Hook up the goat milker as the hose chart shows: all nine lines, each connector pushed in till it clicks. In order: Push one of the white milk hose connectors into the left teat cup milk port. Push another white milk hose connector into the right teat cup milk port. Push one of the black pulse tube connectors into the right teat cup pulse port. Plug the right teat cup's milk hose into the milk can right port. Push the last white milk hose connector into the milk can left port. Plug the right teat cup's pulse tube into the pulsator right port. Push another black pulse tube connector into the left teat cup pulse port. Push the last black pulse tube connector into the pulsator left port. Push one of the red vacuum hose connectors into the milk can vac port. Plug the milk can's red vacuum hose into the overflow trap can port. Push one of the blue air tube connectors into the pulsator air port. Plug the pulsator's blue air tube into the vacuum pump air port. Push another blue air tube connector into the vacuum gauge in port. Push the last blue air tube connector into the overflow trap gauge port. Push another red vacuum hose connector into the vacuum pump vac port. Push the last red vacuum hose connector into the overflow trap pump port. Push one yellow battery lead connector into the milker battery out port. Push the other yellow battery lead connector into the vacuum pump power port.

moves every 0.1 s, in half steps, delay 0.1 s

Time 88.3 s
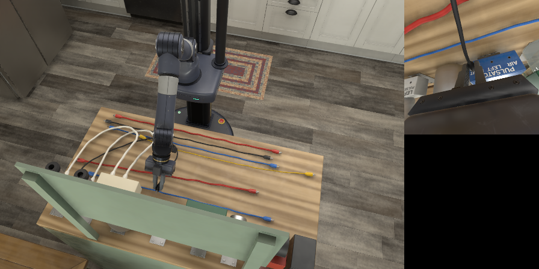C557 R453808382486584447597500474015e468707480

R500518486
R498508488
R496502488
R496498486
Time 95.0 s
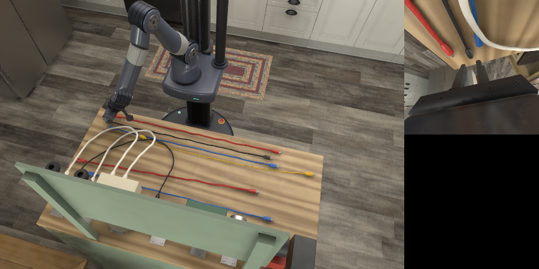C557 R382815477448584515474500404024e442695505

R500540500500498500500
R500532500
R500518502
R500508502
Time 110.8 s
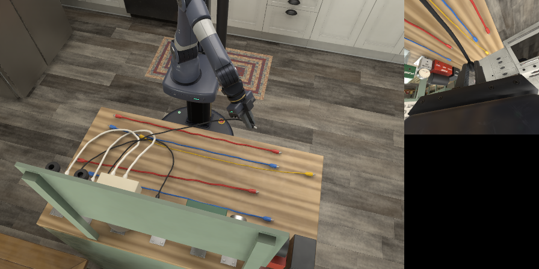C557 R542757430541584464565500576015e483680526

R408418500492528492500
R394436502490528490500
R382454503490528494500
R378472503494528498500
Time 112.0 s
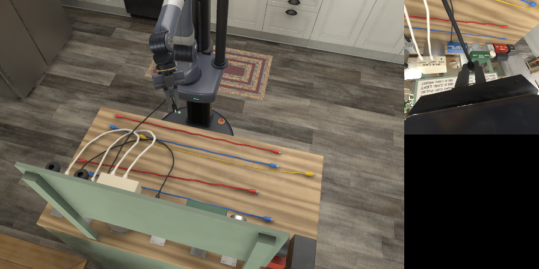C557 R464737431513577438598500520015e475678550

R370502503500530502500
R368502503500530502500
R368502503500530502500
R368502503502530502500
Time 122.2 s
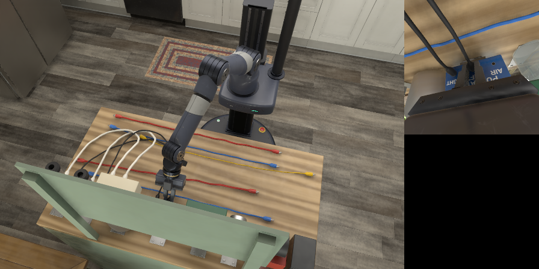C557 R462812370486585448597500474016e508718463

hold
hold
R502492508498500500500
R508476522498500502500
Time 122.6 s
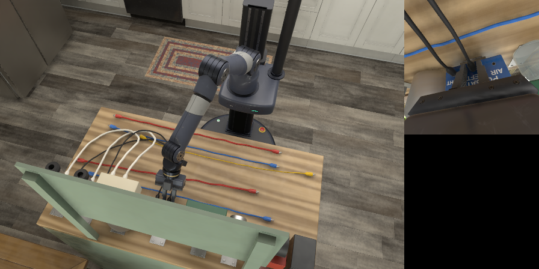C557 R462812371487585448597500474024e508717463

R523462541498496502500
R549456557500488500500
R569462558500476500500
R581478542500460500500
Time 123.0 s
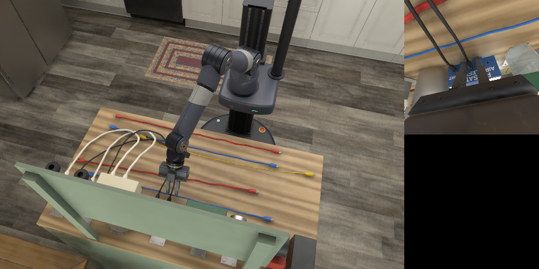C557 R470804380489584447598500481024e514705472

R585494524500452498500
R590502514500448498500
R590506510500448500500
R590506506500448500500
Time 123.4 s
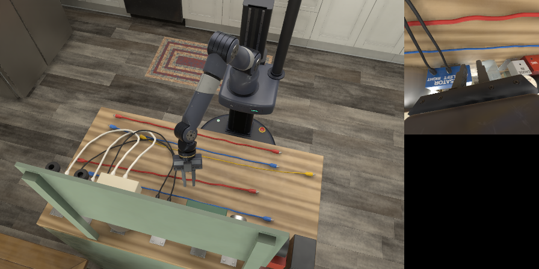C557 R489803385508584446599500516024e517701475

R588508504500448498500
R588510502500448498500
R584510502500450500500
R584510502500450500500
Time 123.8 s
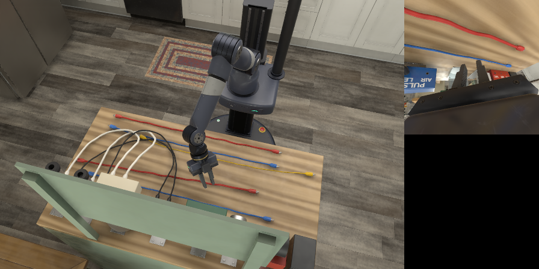C557 R508806385528584454585500552024e521702471

R588510504500448498500
R586510504500450498500
R584508502500450500500
R586510504500450500500
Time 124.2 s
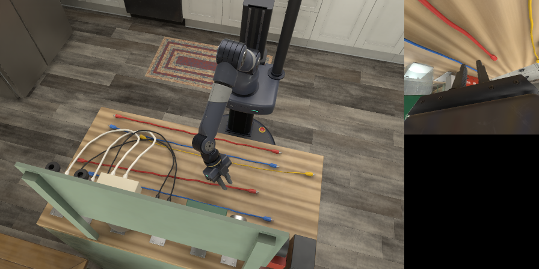C557 R527808386544584468559500581024e525706466

R582508504500454498500
R574508502500458498500
R558506503498468500500
R542504503498482500500
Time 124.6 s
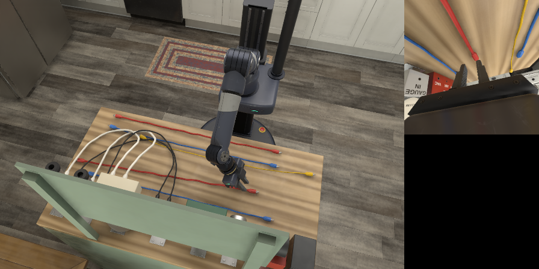C557 R545811386552584485528500596024e531710460

R526500501500492500500
R514500502
hold
hold
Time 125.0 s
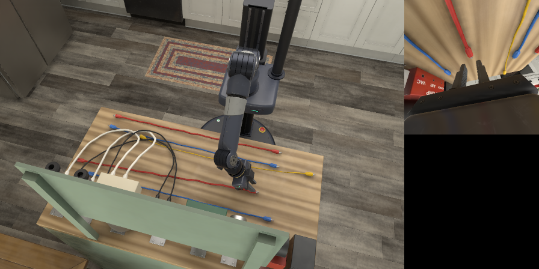C557 R550811386553584488522500598024e533710459

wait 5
R498498502
hold
hold
hold
R500514502
R500532502
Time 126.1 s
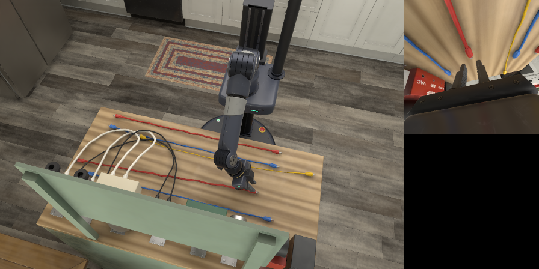C557 R550811386553584488522500597024e533711459

R500540502
R500538504
R500530504
R500520502
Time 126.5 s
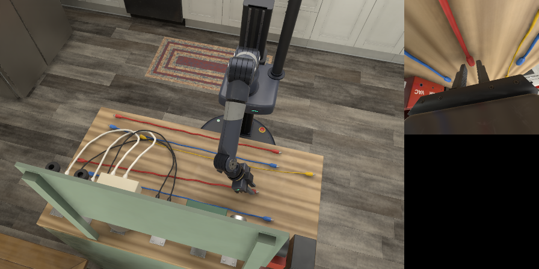C557 R550820386553584488522500597024e532715456

R500510502
hold
hold
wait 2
R500500502500500498476
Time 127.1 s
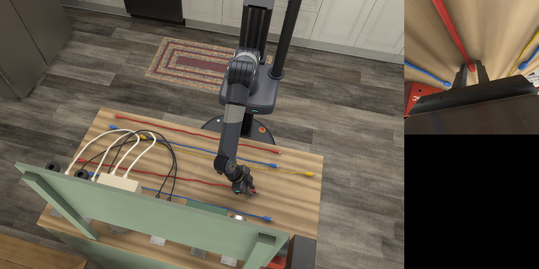C557 R550822386553584488522500597024e532716455

hold
hold
hold
R502486504
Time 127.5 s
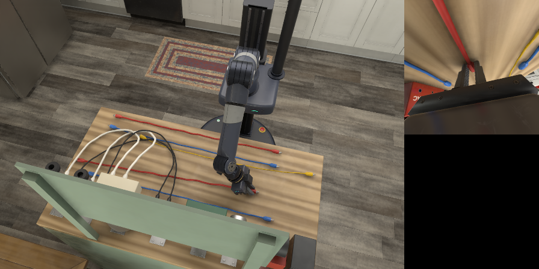C557 R550822386554584488522500597016e532716455

R504460508500502500500
R508426512498504500500
R512396516500508500500
R514380518500512500500
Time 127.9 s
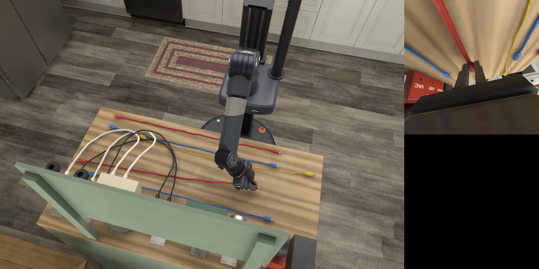C557 R551807388553584486526500596016e534706463

R514378520500512500500
R514378520502512500500
R514374520502514500500
R512376518500514500500
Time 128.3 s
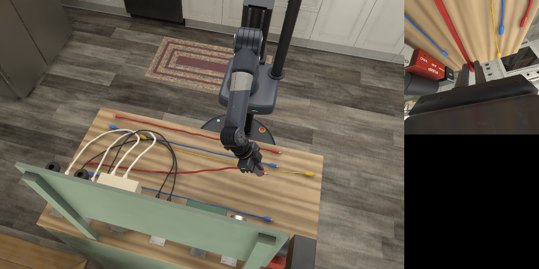C557 R555780392551584481536500593016e538693478

R512376518500514500500
R512378518500514498500
R514376518498514496500
R514376520494514490500
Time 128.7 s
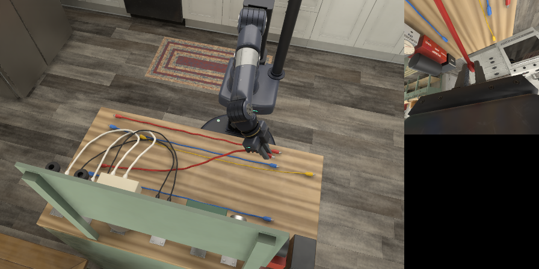C557 R558753395550583474546500589016e542685492

R514372520490516480500
R514372520485516474500
R514372518483514474500
R514372518481514474500
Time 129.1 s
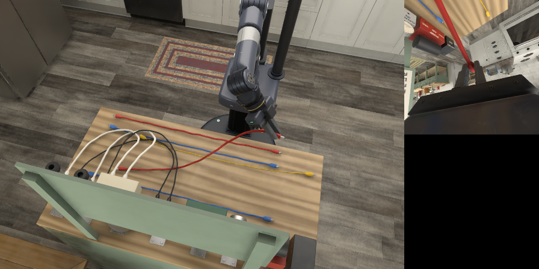C557 R561725399558570460557500582016e543681506

R514374518481514474500
R514372520481514476500
R514372520479514476500
R514372518479516476500
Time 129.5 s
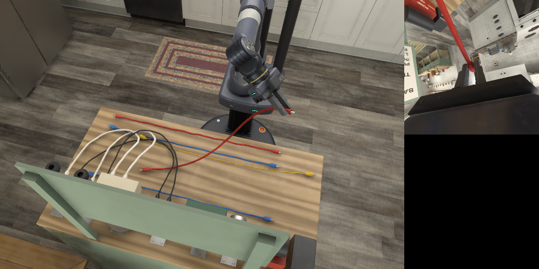C557 R564696402565552444566500576016e545678517

R514370518479516476500
R514372518478514478500
R514368518476516479500
R514372518476516479500
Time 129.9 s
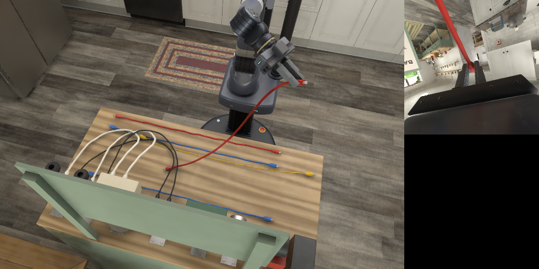C557 R568667406564530429574500567016e547678526

R514372518474516479500
R512370518474516479500
R512370518474514481500
R498384516476514483500
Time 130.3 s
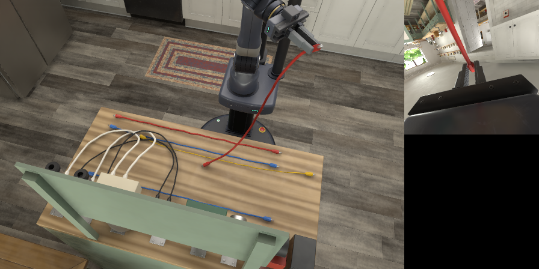C557 R571638409558506418582500558016e548678530

R474414513480516486500
R444464505490516494500
R416530496506516504500
R398570490516516508500
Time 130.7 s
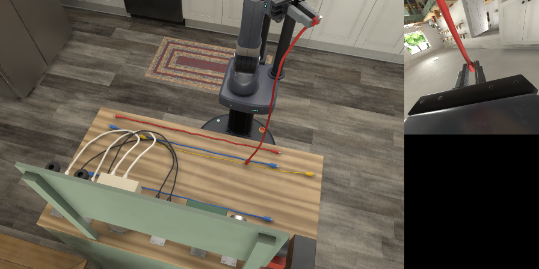C557 R560631411548498412588500548016e549678532

R394582490518516510500
R396582490520516510500
R398582488520516510500
R396586488520516508500
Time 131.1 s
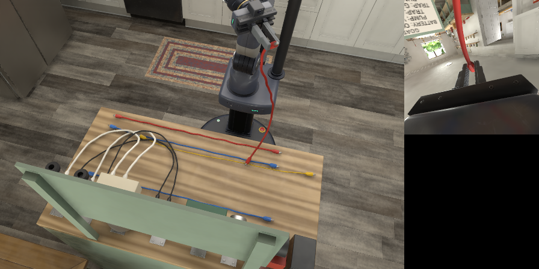C557 R537648408537513408593500537016e549678531

R398586490522516508500
R400584490522516508500
R402586490522516508500
R404588490522516506500
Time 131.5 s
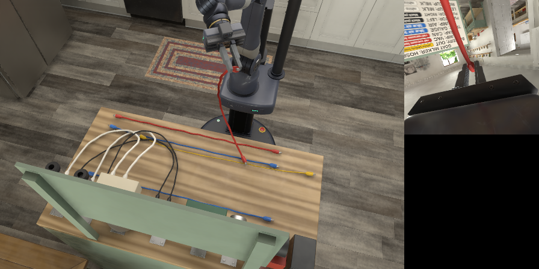C557 R514668406525530408597500526016e546678526

R404588490522516506500
R406590492522516504500
R406592492522518504500
R410592492522518504500
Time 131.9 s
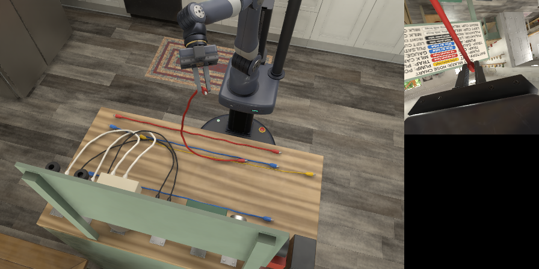C557 R493688404513545412599500514016e540678519

R412592492522516504500
R412594492524516501500
R414596492524516501500
R416598494524516501500
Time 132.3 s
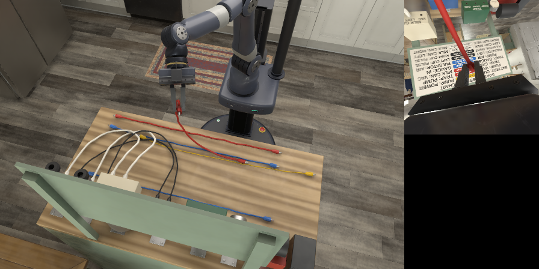C557 R474710402502561421600500502016e531681510

R422598494524516499500
R422600494524516499500
R424604494526516499500
R428604496526516497500
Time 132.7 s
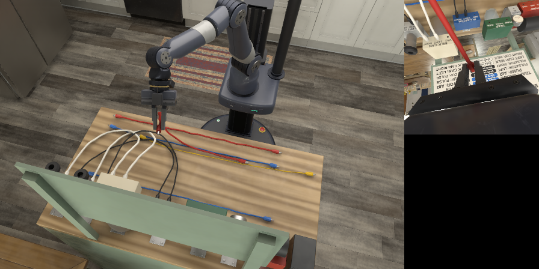C557 R457732401494574434600500491016e520686500

R432608496526516497500
R438606495520516498500
R444608493512516498500
R448594481504512500500
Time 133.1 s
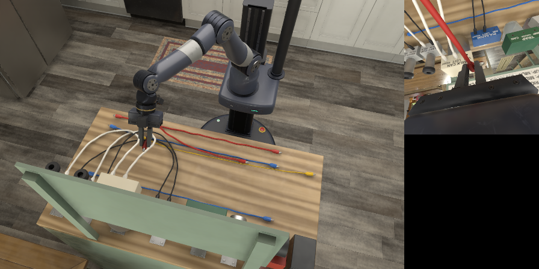C557 R442756399489584447598499479016e509696490

R457570461500508502500
R471538453500506502500
R485514460500504500500
R491502476
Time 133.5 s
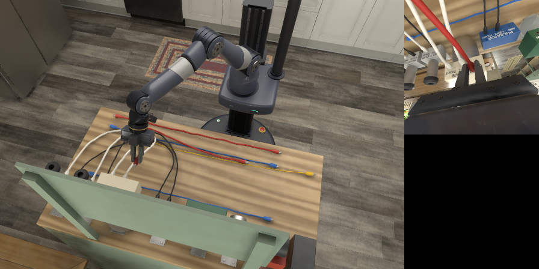C557 R435767390486584448597500475016e502705481

R498498490
R502496498
hold
hold
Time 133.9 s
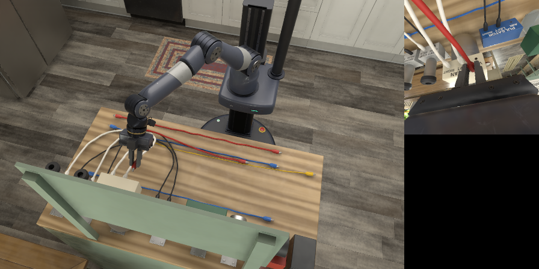C557 R435767388486584448597500474016e501706480

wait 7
R502498502
R504498502
hold
hold
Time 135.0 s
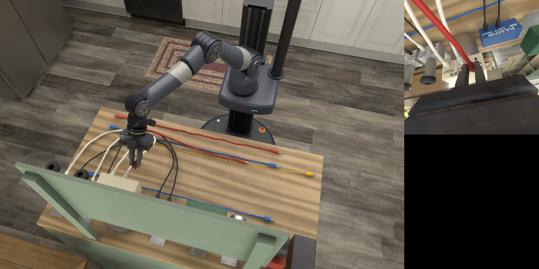C557 R435767388486584447597500474016e502706480

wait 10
R504512502
R506530500
R506542494
R506546492
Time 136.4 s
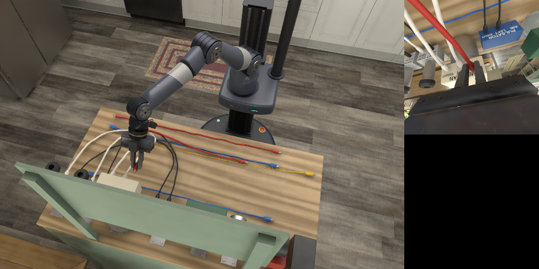C557 R436773388486584447597500474016e501707479

R506542490
R504530488
R500518488
R498508488
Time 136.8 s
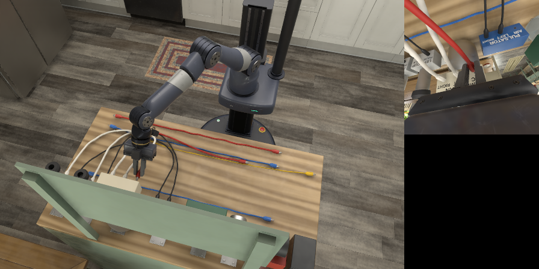C557 R436781384486584448597500474016e500710476

R498502488
R498498486
R498496486
R498498484
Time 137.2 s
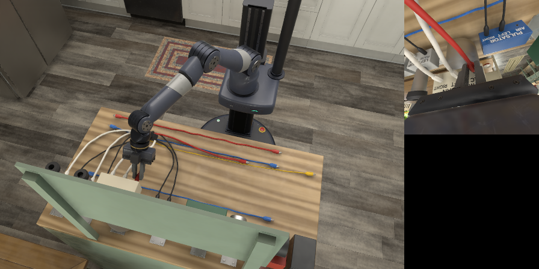C557 R435781381486584448597500474016e499713474

R498498484
R496498482
R496498480496500502500
R496498480494502502500
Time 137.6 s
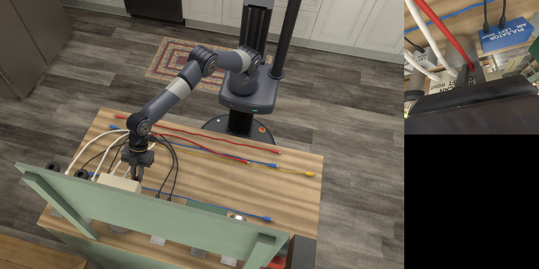C557 R435781379487584448597500475016e498717472

R496498478498502502500
R496498484504500500500
R498498492500500500500
R498498496494500502500
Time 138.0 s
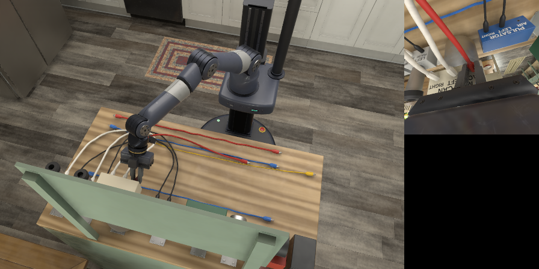C557 R435781378487585450597500474016e498718471

R500498498
R500498498496500502500
hold
hold
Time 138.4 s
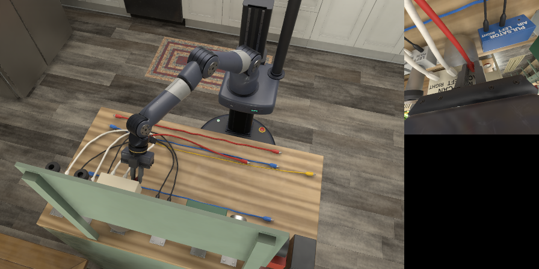C557 R435781378486584448597500474016e498717471

R500498500500500500500
hold
hold
hold
R500498502
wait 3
R500498502500500500510
R500498502500500500508
hold
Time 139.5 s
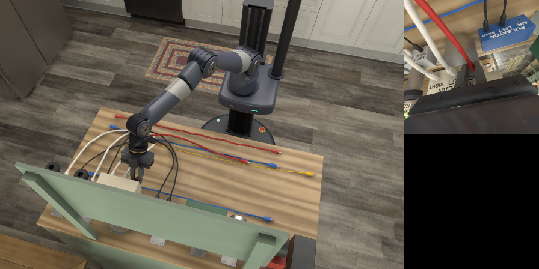C557 R434781378486584448597500474025e498717471

R506488512
R511470526498500500500
R531456547498496500500
R560456567500488500500
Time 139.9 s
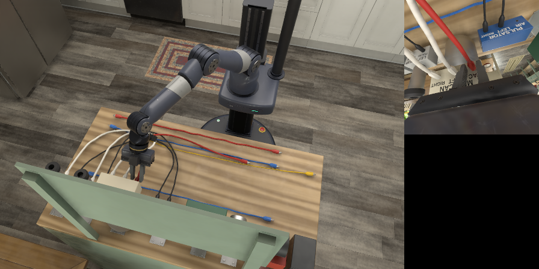C557 R436777382486584447597500475024e501709476

R588472570500474500500
R603502560500460500500
R611528548500452500500
R613542539500450500500
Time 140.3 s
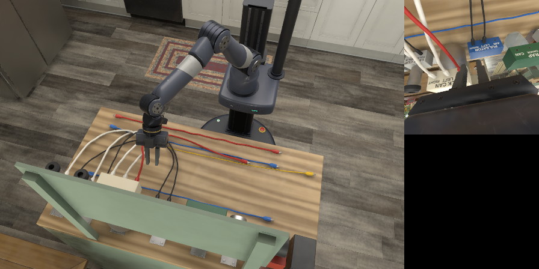C557 R456774395498584445600500497024e512695488

R613546533500450498500
R615548531500450498500
R615548533500450500500
R615546533500450500500
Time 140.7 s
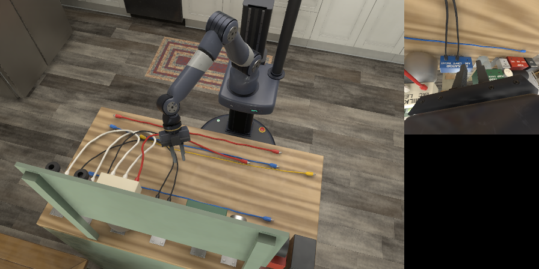C557 R480785403518584448594501534024e517692490

R613546533502450498500
R615548533502450498500
R613546533500450500500
R611546534500450500500
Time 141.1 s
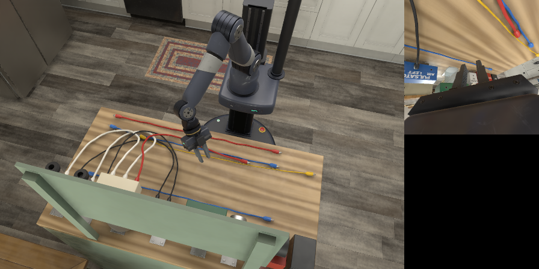C557 R506795410536584459575500566024e522691488

R611544534500452498500
R611544534500452498500
R599542532500458500500
R589538528500464500500
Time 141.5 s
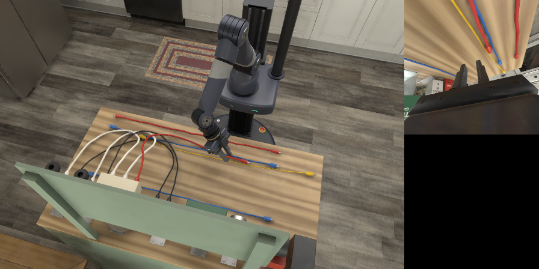C557 R530805417548584475546500589024e527692482

R564526521500474500500
R540514513500486498500
R522508510
R508502504
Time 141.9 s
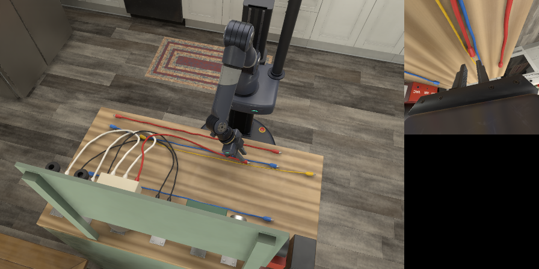C557 R543811421552584483531500595024e530694479

R502500502500500500500
hold
hold
hold
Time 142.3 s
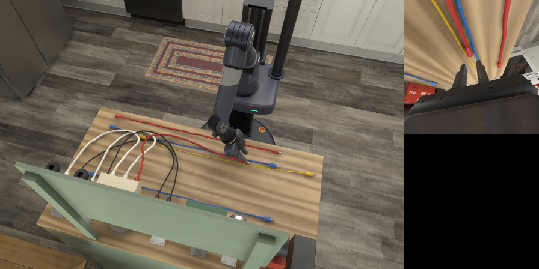C557 R544811421552584483531500595024e530694479

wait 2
R498500500
hold
R498498502
R498498502
hold
